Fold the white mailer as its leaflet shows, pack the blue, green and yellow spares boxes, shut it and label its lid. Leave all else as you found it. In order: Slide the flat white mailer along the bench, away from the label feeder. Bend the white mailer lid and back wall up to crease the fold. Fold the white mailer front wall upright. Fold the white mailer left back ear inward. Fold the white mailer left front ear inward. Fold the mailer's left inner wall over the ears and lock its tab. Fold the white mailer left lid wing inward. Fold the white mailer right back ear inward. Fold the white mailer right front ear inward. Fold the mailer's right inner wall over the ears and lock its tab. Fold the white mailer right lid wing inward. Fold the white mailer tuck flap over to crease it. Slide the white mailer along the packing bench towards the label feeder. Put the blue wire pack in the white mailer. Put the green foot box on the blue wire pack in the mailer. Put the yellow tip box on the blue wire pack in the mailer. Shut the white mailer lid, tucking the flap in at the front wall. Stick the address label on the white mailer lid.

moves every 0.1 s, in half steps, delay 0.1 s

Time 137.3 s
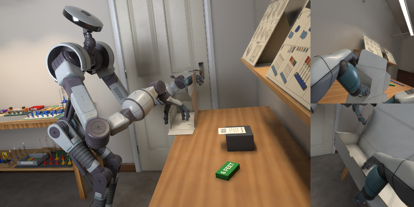C513 R519618627494600506594504535105t521499653i530618654m506630653e424593532 L559575661495538408429563530072t522490653i530397655m506398655e445621733

Rm500489503 L511480465504508461500t501498500
Rm500488503 L510476471506510462500t500496500i500501500
Rm500486503 L510474475508512463500t500495500
Rm500484503 L510472478508514463500t499495500
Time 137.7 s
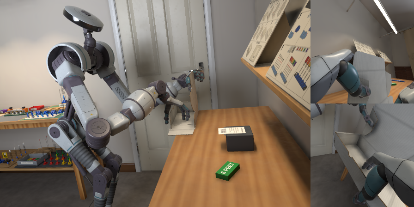C513 R520618627494600506593504535104t521499653i530618654m506629653e424593532 L560570655499542409451579537071t523489653i530398655m506398655e451619729

Rm500482503 L508474482507514465500t499495500
Rm500480503 L502478485504512465500t498494500i499500500
Rm500478503 L493490492497510466500t497492500
Rm500477503 L487498499492510470500t495491500
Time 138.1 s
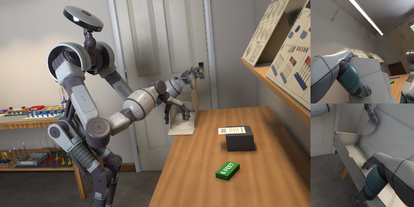C513 R520618627494600506593504535104t521499653i530618654m506627654e424593532 L561566653502545411471586543073t525491653i529398655m506398655e457616727

Rm500475502 L486506504491506479500t495490499
Rm500474502 L493510505492502493500t494489499
Rm500472502 L498518508495496513500t493489499i501502500
Rm500472501 L503524511496490528500t493490499
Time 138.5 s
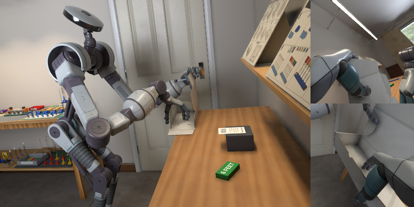C513 R520618627494600506593503536102t521499653i530618654m506624654e424593532 L558566654502541409479590539070t523486653i529395654m506398655e456617725

Rm500472501 L505530515497488537500i501504501
Rm500475500 L507532516496486539500t496496500i500505501
L507530516496486539500t495499500
L505526515496486539500t496501500
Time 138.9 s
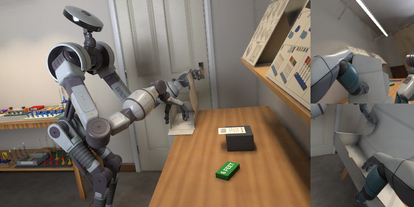C513 R520618627494600506593504536097t521499653i530618654m506614654e425593532 L558570657499540408453581536061t520480653i530399655m506398655e449620729

Rm500481501 L503526518496488539500t497503500
Rm499485501 L502522524497490537500t499504500
Rm499487502 L503518539499492538500t500504500i500500499
Rm499488502 L508514553496496539500t501504500e488496537
